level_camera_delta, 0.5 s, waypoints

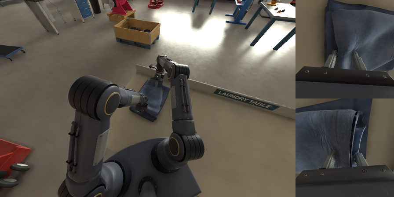R 87 664 635, -11 97 -23, 41 25 87, 50. L -28 661 389, 14 94 30, 41 -33 85, 44. Base. Head -20 54. Camera 1573, 0 81 58, 100 0 0

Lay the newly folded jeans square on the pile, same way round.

R510490520518500492523 L492488484478500511517 B500500500 E501500
